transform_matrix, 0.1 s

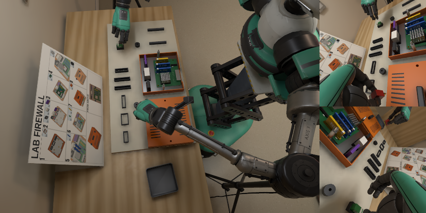R 613 -226 95, 30 0 -95, 0 100 0, 30, tips 15 24 124, 23 69 125, 6 69 125, -9 40 66, -21 39 60. L 527 197 125, 3 4 -100, -55 83 1, 2, tips 15 -35 125, 16 -58 126, 7 -45 62, -10 -43 56, -22 -41 51. Base. Camera 545 455 850, -8 -38 -92, -99 13 4
right matrix: -0.953 0.000 0.304 0.613 0.000 1.000 0.002 -0.226 -0.304 0.002 -0.953 0.095; gripper: 0.030; thumb: 0.015 0.024 0.124; index: 0.023 0.069 0.125; middle: 0.006 0.069 0.125; ring: -0.009 0.040 0.066; little: -0.021 0.039 0.060
left matrix: -0.833 -0.553 0.028 0.527 -0.552 0.833 0.036 0.197 -0.043 0.015 -0.999 0.125; gripper: 0.002; thumb: 0.015 -0.035 0.125; index: 0.016 -0.058 0.126; middle: 0.007 -0.045 0.062; ring: -0.010 -0.043 0.056; little: -0.022 -0.041 0.051
base: 0.000 0.000 0.000

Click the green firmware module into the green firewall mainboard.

right matrix: -0.950 0.000 0.312 0.626 0.000 1.000 0.002 -0.231 -0.312 0.002 -0.950 0.076; ring: -0.010 0.040 0.066; little: -0.022 0.039 0.060
left matrix: -0.726 -0.687 -0.036 0.554 -0.687 0.722 0.077 0.255 -0.027 0.081 -0.996 0.122; gripper: 0.000; thumb: 0.017 -0.051 0.120; index: 0.019 -0.042 0.120; ring: -0.011 -0.043 0.056; little: -0.021 -0.041 0.051
